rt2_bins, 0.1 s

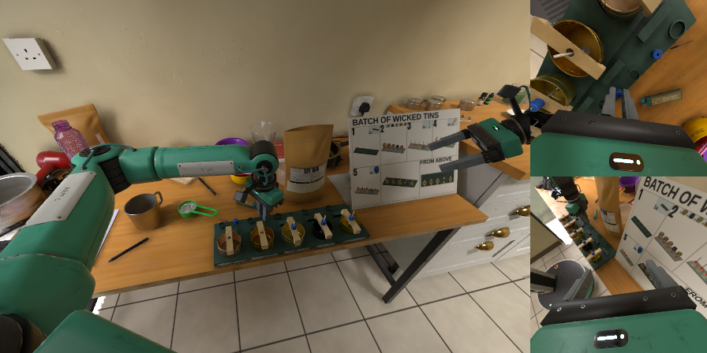R 697 -264 233, 3 77 -64, 100 -4 0, 100. L 541 161 29, 0 0 -100, 51 86 0, 12. Base. Head 18 38. Camera 137 26 515, 75 24 -62, 31 -95 0

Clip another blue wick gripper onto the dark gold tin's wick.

0 128 128 128 128 128 128 23 128 128 131 128 128 128 255 128 128 128 128 128
